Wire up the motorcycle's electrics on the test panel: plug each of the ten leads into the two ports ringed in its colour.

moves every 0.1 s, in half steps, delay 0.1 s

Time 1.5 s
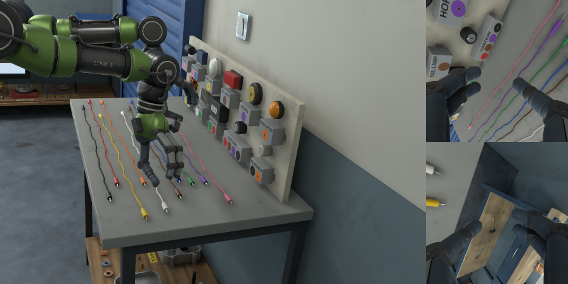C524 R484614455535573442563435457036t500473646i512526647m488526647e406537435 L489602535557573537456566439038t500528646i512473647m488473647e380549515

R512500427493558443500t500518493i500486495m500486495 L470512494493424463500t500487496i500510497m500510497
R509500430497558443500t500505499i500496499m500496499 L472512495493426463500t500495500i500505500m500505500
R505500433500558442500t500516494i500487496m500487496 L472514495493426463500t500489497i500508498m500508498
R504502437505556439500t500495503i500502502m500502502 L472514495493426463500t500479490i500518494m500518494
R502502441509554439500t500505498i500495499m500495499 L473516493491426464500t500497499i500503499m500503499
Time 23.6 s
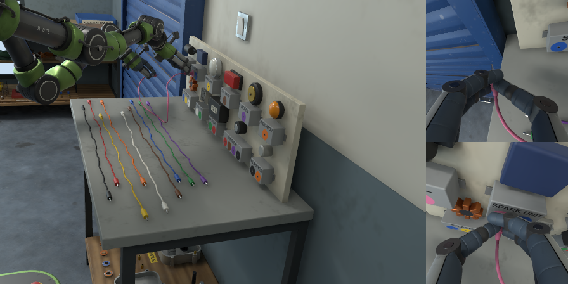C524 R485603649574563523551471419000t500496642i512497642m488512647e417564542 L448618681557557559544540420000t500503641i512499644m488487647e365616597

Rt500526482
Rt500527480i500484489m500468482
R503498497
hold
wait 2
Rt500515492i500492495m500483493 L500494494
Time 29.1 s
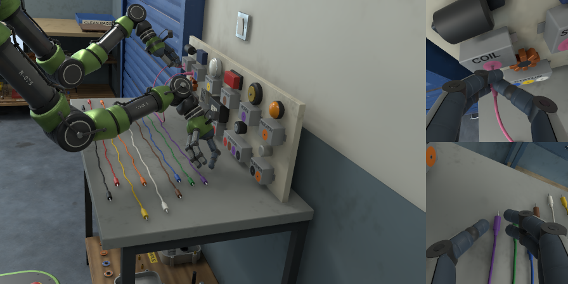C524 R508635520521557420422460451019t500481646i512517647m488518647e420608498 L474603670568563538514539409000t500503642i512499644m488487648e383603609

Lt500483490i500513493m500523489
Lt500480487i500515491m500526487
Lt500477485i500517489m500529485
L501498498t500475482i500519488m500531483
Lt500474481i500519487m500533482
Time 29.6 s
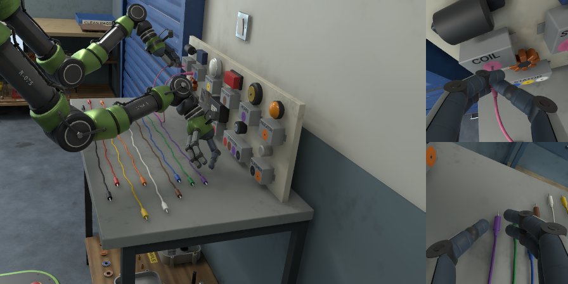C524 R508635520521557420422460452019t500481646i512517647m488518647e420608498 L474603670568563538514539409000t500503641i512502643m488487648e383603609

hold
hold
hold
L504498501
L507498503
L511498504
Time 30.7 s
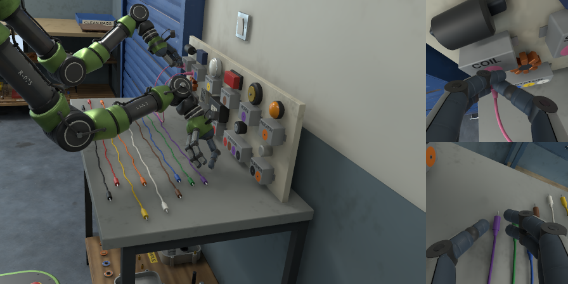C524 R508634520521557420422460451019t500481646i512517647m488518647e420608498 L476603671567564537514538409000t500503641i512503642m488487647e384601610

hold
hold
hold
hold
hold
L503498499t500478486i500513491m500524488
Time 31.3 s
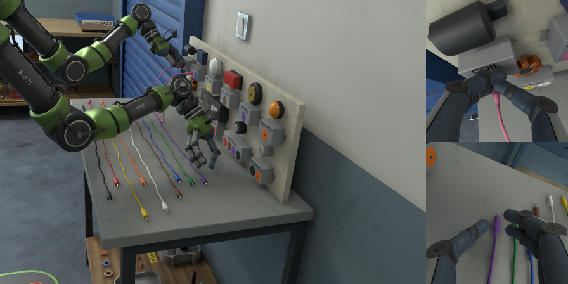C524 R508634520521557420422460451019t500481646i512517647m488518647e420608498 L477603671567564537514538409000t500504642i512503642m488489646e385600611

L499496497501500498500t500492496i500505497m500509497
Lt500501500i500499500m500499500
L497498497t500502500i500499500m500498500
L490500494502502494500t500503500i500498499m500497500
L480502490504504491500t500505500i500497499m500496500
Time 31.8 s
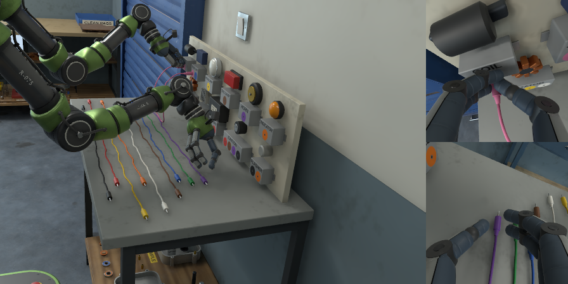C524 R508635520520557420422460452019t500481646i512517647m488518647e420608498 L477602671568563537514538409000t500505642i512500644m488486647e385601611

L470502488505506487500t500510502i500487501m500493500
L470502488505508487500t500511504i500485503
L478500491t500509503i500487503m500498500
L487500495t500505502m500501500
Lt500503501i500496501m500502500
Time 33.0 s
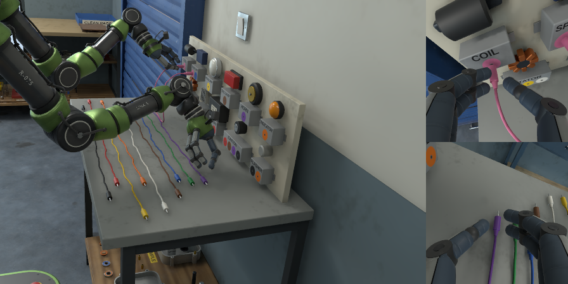C524 R508635520521557420422460452019t500481646i512517647m488518647e420608498 L472603670574557536513540409012t500515645i512486646m488486647e379605608

Lt500496500i500504500m500505500
Lt500495500i500504500m500505500
Lt500495500i500504500m500506500
Lt500495500i500504500m500500499
L499498497501500498500i500504500m500499499
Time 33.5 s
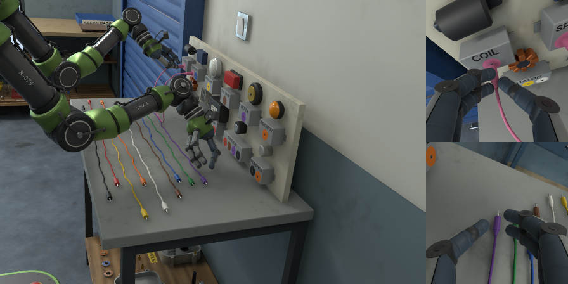C524 R508635520521557420422460452019t500481646i512517647m488518647e420608498 L472603670574557536513540409001t500509645i512491646m488490647e379605608

Lt500501500i500504500
L501496498t500501500i500504500
L503496499i500504500
L504496500i500502500
L504496500t500486493i500509495m500511496
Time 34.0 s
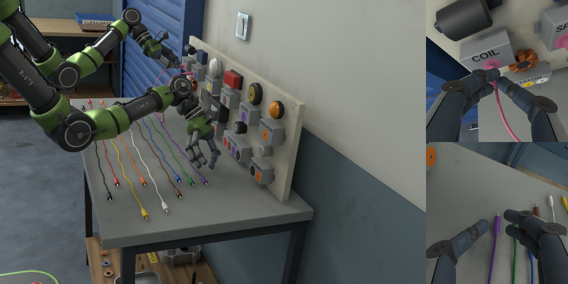C524 R508635520521557420422460452019t500481646i512517647m488518647e420608498 L473603670574556536514540409000t500508646i512496647m488489647e379605608

L506496500t500480489i500514492m500516493
L508496501t500485492i500510495m500512495
L510498502t500491496i500506497m500508497
L514498503t500490495i500506497m500509496
L516498504
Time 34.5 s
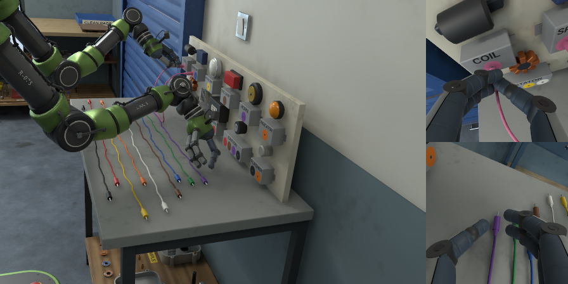C524 R508634520521557420422460451019t500481646i512517647m488518647e420608498 L473603670574557536514540409000t500504644i512499645m488491646e380605608

L517496505t500494498i500503499m500505498
L519498506t500497500i500501500m500503500
hold
hold
hold
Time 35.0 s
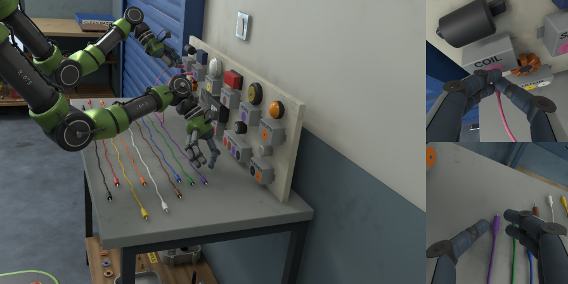C524 R508634520521557420422460451019t500481646i512517647m488518647e420608498 L475602671574557536514540409000t500505645i512498646m488490646e381604609

Lt500496498i500503498m500505498
Lt500495497i500504498m500506497
Lt500494497i500505498m500507497
L500498496t500499499i500500499m500504498
L498496495t500508501i500491501m500498500
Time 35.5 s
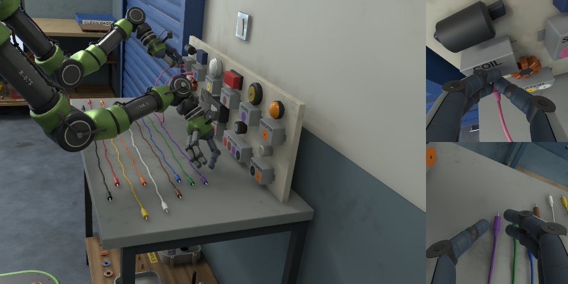C524 R508635520521557420422460452019t500481646i512517647m488518647e420608498 L476602671574556536514540410000t500504644i512497646m488489646e382604609

Lt500514501i500486501m500494500
L497496497t500515501i500487501m500493500
L491496494t500509500m500494500
L483500493t500503500i500496500m500497500
L478504489
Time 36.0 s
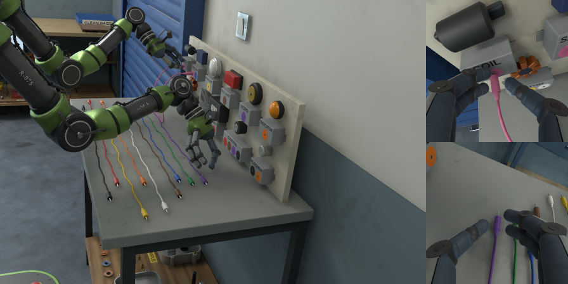C524 R508635520521557420422460452019t500481646i512517647m488518647e420608498 L475602671574556536514540409019t500519645i512483647m488482646e381604609

L478504489m500501500
L484502491
hold
hold
hold
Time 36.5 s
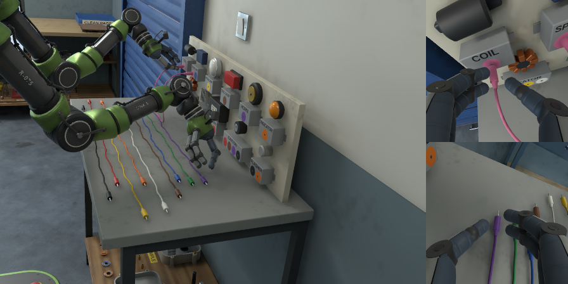C524 R508635520521557420422460452019t500481646i512517647m488518647e420608498 L472603670574556536514540409019t500519645i512482647m488482646e379606608

Lt500497500i500504500m500504500
Lt500496500i500505500
Li500505500m500505500
Lt500496500i500505500m500505500
Lt500496500i500505500m500505500
Lt500496500i500505500m500505500
Lt500496500i500505500m500505500
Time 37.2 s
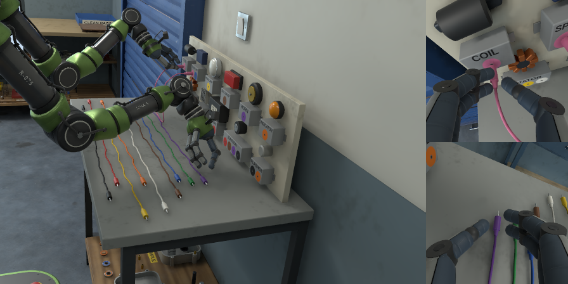C524 R508635520521557420422460452019t500481646i512517647m488518647e420608498 L472603670574556536514540409008t500513645i512489647m488489647e379606608

Lt500496501i500505500m500499500
Lt500496501i500505500m500499500
Lt500495500i500505500
Lt500494500i500505500
L501498498t500494500
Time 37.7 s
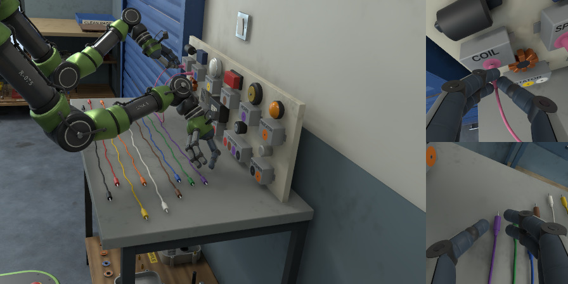C524 R508635520521557420422460452019t500481646i512517647m488518647e420608498 L472603670574556536514540409000t500507646i512496647m488489647e379606608

Lt500493496i500506497m500506497
L503498499t500480487i500517490m500518492
L504498500t500481488i500517491m500518493
L506498500t500485493i500514494m500514495
L508498501t500485492i500513494m500515494
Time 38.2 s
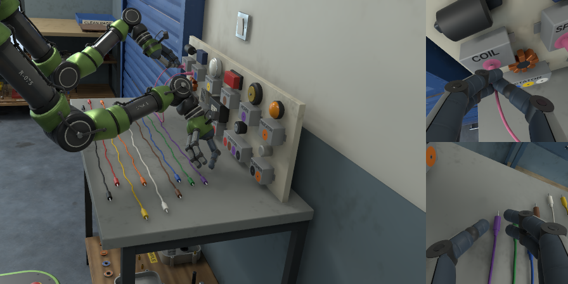C524 R508635520521557420422460451019t500481646i512517647m488518647e420608498 L472603670574557536514540409000t500503644i512499646m488490647e379606608

L512498503i500514493m500516493
L516498504t500483490
L517496505t500482490i500515492m500516493
L519496506t500481489m500517492
L519498506
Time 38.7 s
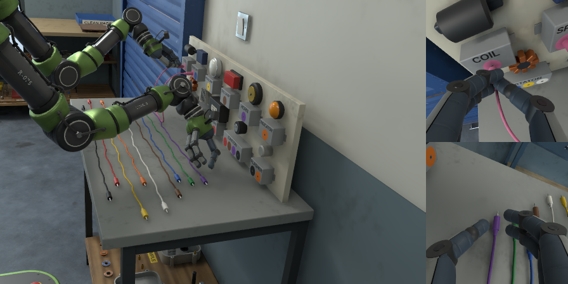C524 R508634520521557420422460451019t500481646i512517647m488518647e420608498 L473603670574557536514540409000t500504645i512500646m488491647e380605608

L521498506t500479488i500516491m500518492
hold
Lt500478487i500517490m500520491
hold
Lt500477486i500518490m500521490
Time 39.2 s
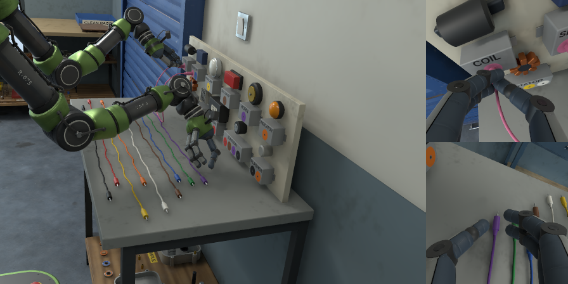C524 R508634520521557420422460451019t500481646i512517647m488518647e420608498 L474603671573557536514540409000t500504645i512501646m488491647e381604609

hold
Lt500475485i500519489m500522489
L508500501
L499502497t500474483i500519488m500523488
L493502495
L491502494t500473482i500520487m500524487
L496502494500500500500
L501500496t500472481i500521486m500526486
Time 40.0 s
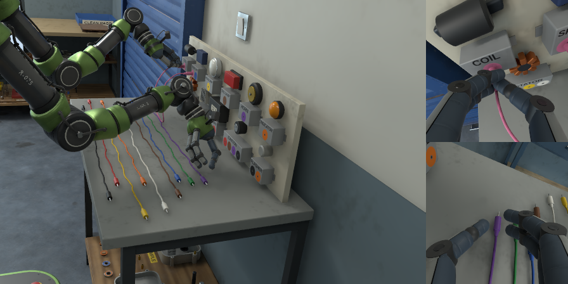C524 R508635520520557420422460452019t500481646i512517647m488518647e420608498 L474603670574556536514540410000t500503644i512502646m488490647e380605608

L505500498
Lt500471480i500522486m500527486
hold
Lt500470478i500523485m500528485
hold
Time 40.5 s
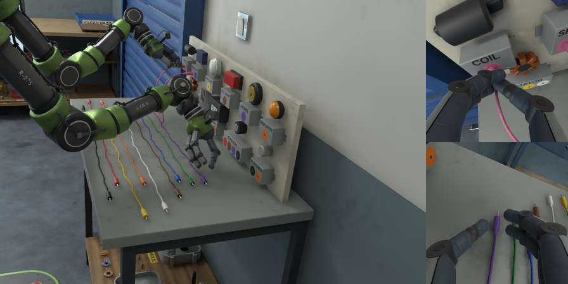C524 R508635520521557420422460451019t500481646i512517647m488518647e420608498 L474603670574557537514540410000t500503644i512503645m488490647e380605608

Lt500469477i500523484m500529484
L499498497
Lt500468476i500523484m500531483
Lt500467475m500531482
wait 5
Lm500532482
Lt500471479i500516488m500528485
L501500498t500489492i500499497m500513493
Lt500510500i500481503m500497499
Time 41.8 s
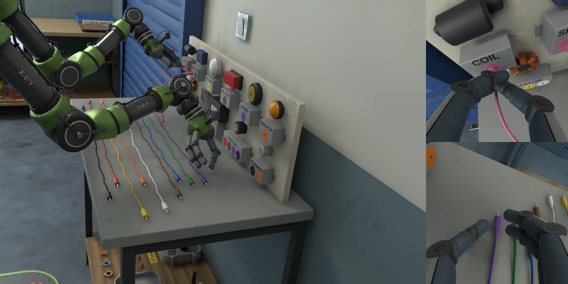C524 R508635520521557420422460452019t500481646i512517647m488518647e420608498 L474603670574557536514540409000t500503644i512507643m488490647e380605608

Lt500516502i500478503m500492500
Lt500516503i500480504m500491501
hold
Lm500497500
Lm500500499
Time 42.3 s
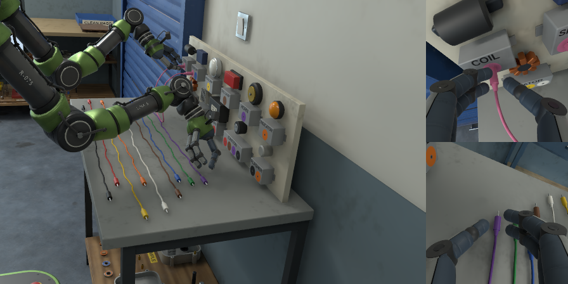C524 R508635520521557420422460452019t500481646i512517647m488518647e420608498 L474603670574557536514540409017t500518645i512484647m488482647e380605608

L491490494i500499500m500501500
L480480492
L450464480500498500500
L415452464500494500500
L394456453500478500500
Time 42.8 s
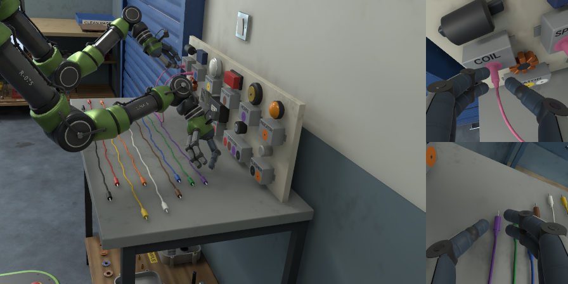C524 R508635520521557420422460452019t500481646i512517647m488518647e420608498 L472601670574557536514540409020t500519646i512482647m488482647e379605608

L393470451500456500500
L414498457500436500500
L442524466500424500500
L470542477500420500500
L489552485500418500500
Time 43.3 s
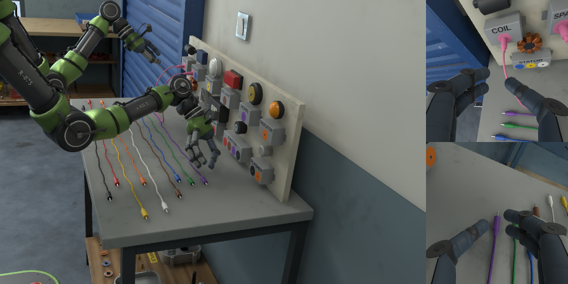C524 R508635520521557420422460452019t500481646i512517647m488518647e420608498 L453597662559557557540540418020t500519646i512482647m488482647e370615596

L497556490501418498500
L503558493503418499500
L504560495503420499500
L506562496503420499500
L505568498503420499500
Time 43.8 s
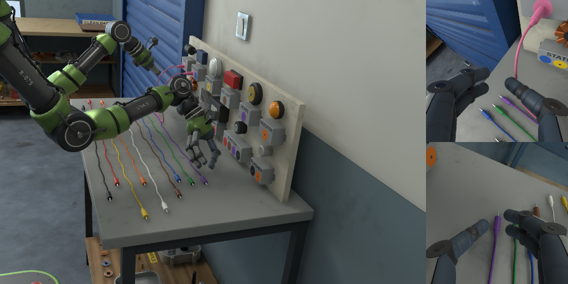C524 R508635520521557420422460451019t500481646i512517647m488518647e420608498 L451609661519557580578540452020t500519646i512482647m488482647e368618584

L505574498503420499500
L505582498503432499500
L503592497501448498500
L501584498501468498500
L498570499
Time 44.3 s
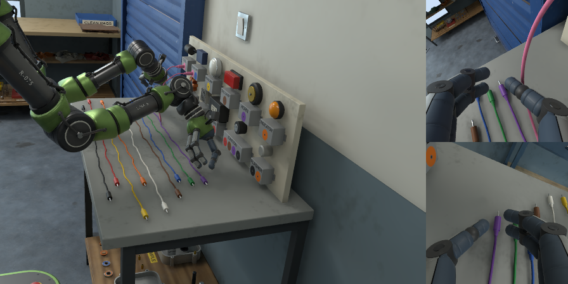C524 R508635520521557420422460451019t500481646i512517647m488518647e420608498 L452625661478557580592540497020t500519646i512482647m488482647e375617582

L498544499500494500500
L499524497
L499508497
hold
hold
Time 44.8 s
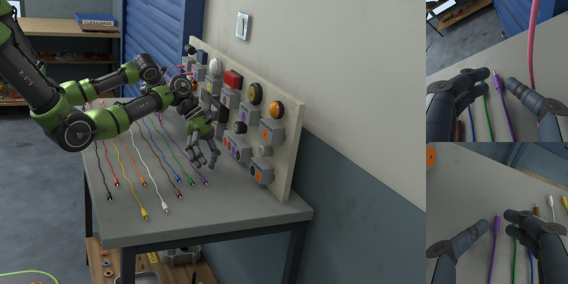C524 R508635520521557420422460452019t500481646i512517647m488518647e420608498 L452635661473557578592540503020t500519646i512482647m488482647e375617581

hold
hold
R497502490 L493502506500496500500
R499508482500498500500 L490506513500490500500
R496516477500494500500 L489512517500482500500
R496522477500492500500 L491516516500480500500
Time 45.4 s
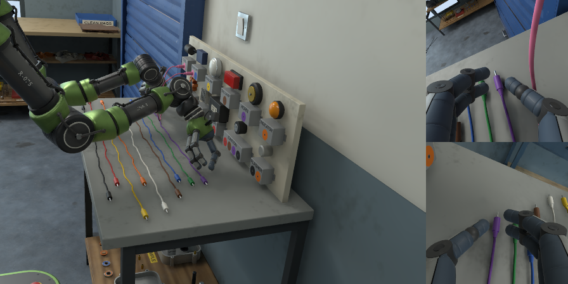C524 R508636518521557420423460451019t500481646i512517647m488518647e419609496 L450636663469557576591540507020t500519646i512482647m488482647e376616582

R497528481 L494524510500482500500
R498530488 L495530507
R499526493 L497530503500494500500
R499520497 L497524501
hold
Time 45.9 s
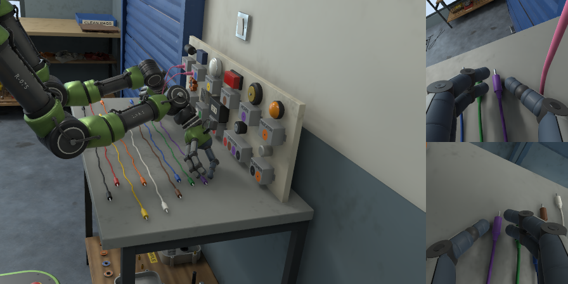C524 R508641516523557421424460449019t500481646i512517647m488518647e417611494 L450641665463557573590540514020t500519646i512482647m488482647e378615583

hold
hold
R496506499500500504500t500504500i500495500m500495500 L496508499499500504500t500496500i500505500m500505500
R494510498500500506500t500505500m500494500 L494512498498500506500t500495500i500506500m500506500
R493512497496500509500i500494500m500494500 L493514497496500509500i500506500m500506500
R493514495496500511500t500504501i500494500m500494500 L493516497496500511500t500497501i500506500m500506500
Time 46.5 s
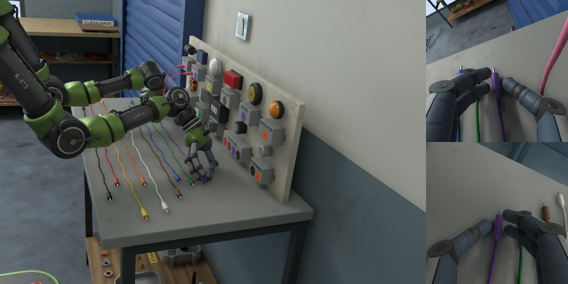C524 R508642516523557421425459449010t500487645i512514647m488514647e417610494 L450642665462557573590541514009t500513645i512486647m488486647e378615583

R495514496495500513500t500503501i500494500m500494500 L494516498495500513500t500497501i500506500m500506500
R495516496494500515500t500497501i500494499m500499499 L494516498492500514500t500503501i500506499m500501499
R495516496494500515500t500498501i500499500m500496499 L494516498492500514500i500506499
R495514496494500515500t500511495i500490495m500485493 L494516498492500514500i500506499
Rt500523486i500480489m500474487 Li500505500
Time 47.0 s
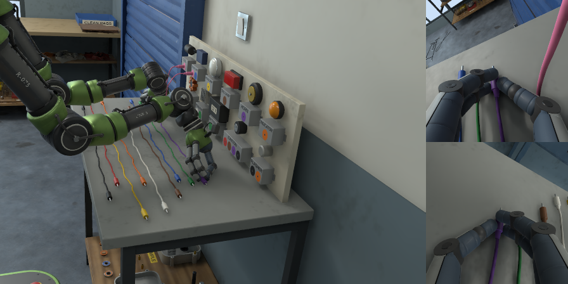C524 R507643516519555419428452450001t500492644i512507647m488513648e420608496 L450643665458555572587548513001t500509643i512495646m488487647e381614584

R495512496t500530479i500474484m500466480 Li500504500
Rt500527481i500479486m500464479 Lt500492497i500508496m500512495
R495510496501502503500t500526481m500466481 Lt500479488i500518488m500523489
Ri500482488 Lt500471479i500526482m500532483
Lt500473481i500524484
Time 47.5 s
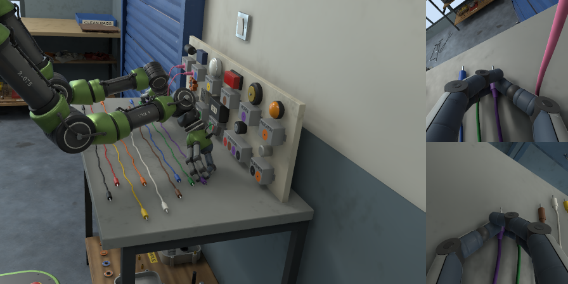C524 R507643516517555418430448451000t500497641i512499642m488514648e421608496 L449643665457555571585551512000t500504641i512501644m488487647e382613585

R495504496 L494502493i500521486
R495492496 L496486490t500476483m500532483
R496474494502496501500 L501450481
R497450492503486499500 L507402471499500502500
R497436490503476497500t500522486i500486491m500470484 L514358458500504500500t500477485i500517488m500530484
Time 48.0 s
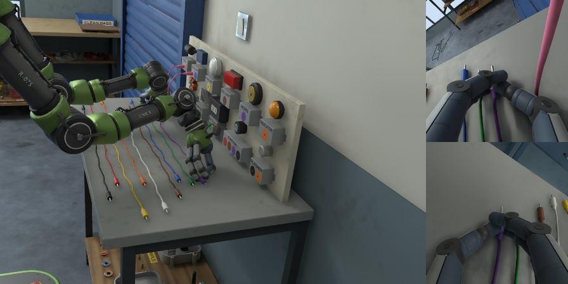C524 R507642516517555419431448450000t500497641i512499642m488513648e420609495 L449640663456556571585552512000t500503640i512505642m488487647e382613584

R494438489503464497500t500517490i500490494m500474487 L516332448500510500500t500482489i500513491m500526487
R494448489503458497500t500512494i500494497m500479490 L520328433500520500500t500486493i500510494m500522490
R494456489503452497500t500509496i500496498m500481492 L530336415499532497500t500482490i500513492m500525488
R496462490503452497500 L539364393499544497500t500479487i500516490m500527486
R494466489503450497500 L548398370498554495500t500476484i500519487m500530484
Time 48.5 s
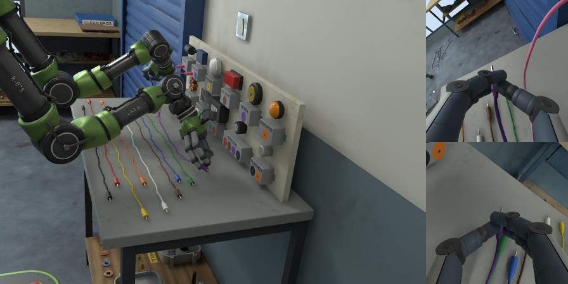C524 R507631514538557427446450432000t500496642i512501643m488513648e412615488 L454608651466556575586551501000t500504641i512504643m488487647e388611582

R494468487503450497500 L553434356498560495500t500475482i500520486m500531483
R493470486505450498500 L558464351498564495500
R493472484505450498500 L558484351498568495500
R493472484505450498500 L557492353498570495500
R494474483503450497500 L557496357496570494500
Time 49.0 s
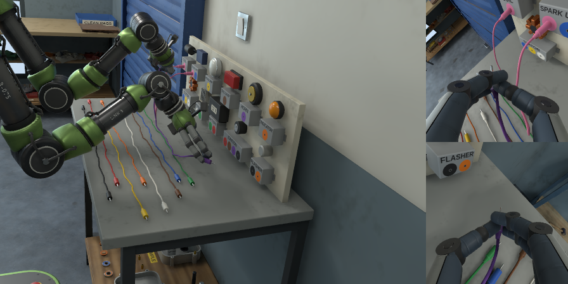C524 R506625512561558447472453416000t500496642i512501643m488512648e403619479 L466597623502558582580548464000t500503641i512505643m488487647e386613572

R495474481503450497500t500511495m500483493 L556496359496570494500
R495476481503452497500 L556496359497572492500
R494476478505452498500 L557496357497572492500
R493478475505450498500 L558498355497570492500
R494480472505450498500 L561496352496568494500
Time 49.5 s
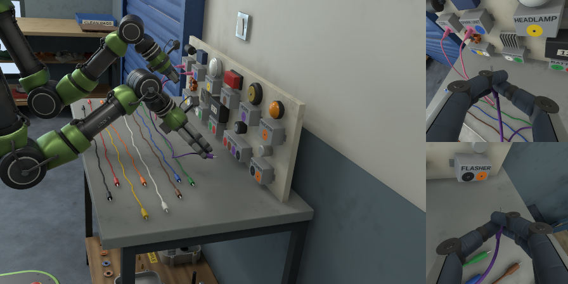C524 R506621510575559470498456410000t500496642i512501644m488513648e398621472 L478597597539558571558544432000t500503641i512505643m488487647e382615567

R495482470505450498500 L563496347496566494500
R494484467503450497500 L568496340496560494500
R494486461503450497500 L572500335498552495500
R496488457503450497500 L578508331498542495500
R508490454505454498500 L581534345499530497500
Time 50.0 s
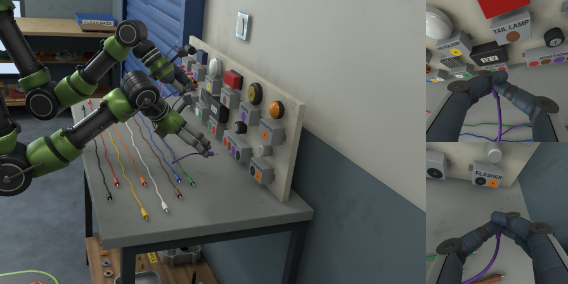C524 R505617503582558502532459415000t500496642i512501644m488513648e395623466 L493596562569557544523541412000t500503641i512505642m488487647e386613560

R529494454505460498500 L586574371499518497500
R546500465503472499500 L582616412
R559506487 L573650458498504499500
R553510506 L563656493
R542508514 L551644514
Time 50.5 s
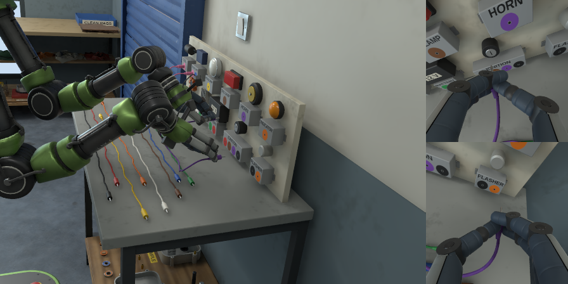C524 R513617497579557522549460423000t500496642i512501644m488513648e403621464 L510615540574557536513541410000t500503641i512505642m488487647e389611555

R525504512 L543612522
L535574520
R504500501 L526540517
Rt500512494i500494497 L515518510
Lt500479487i500515490m500527486
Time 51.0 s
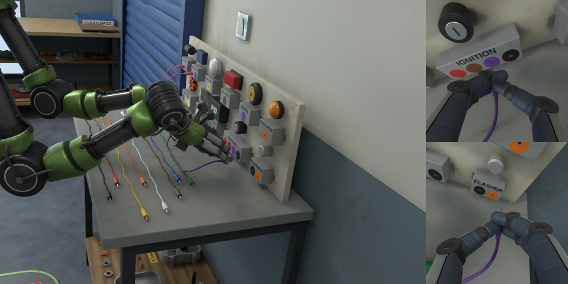C524 R517618498579557522550460423000t500496642i512501644m488513648e406620465 L518633543574557536513540409000t500503641i512505642m488487647e391610556

Lt500484491i500511493m500523489
Lt500489495i500507496m500519492
L497498501t500492496i500505497m500516493
R497498501500498500500 Lt500492496
hold
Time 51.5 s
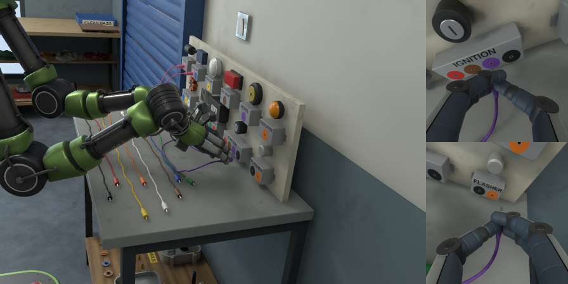C524 R517618498579557521550460423000t500497642i512501644m488513648e406620465 L519634544574557536513540409000t500504641i512503644m488488647e392610556

L497498503t500491496
hold
hold
L499500504499496504500
L500500504498494506500
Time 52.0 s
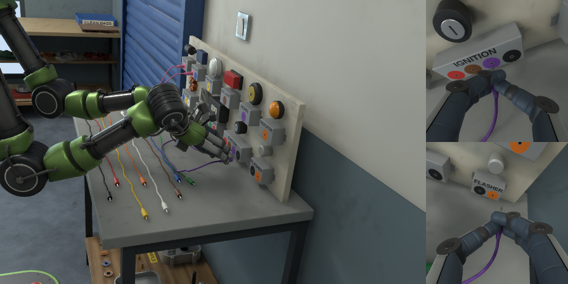C524 R517618498579557522550460423000t500497642i512501644m488513648e406620465 L519634544574557536513540409000t500504641i512503644m488488647e392610556

L502498505496492509500
L503496503496492509500
L507496505497494507500
L509498506
L509498506
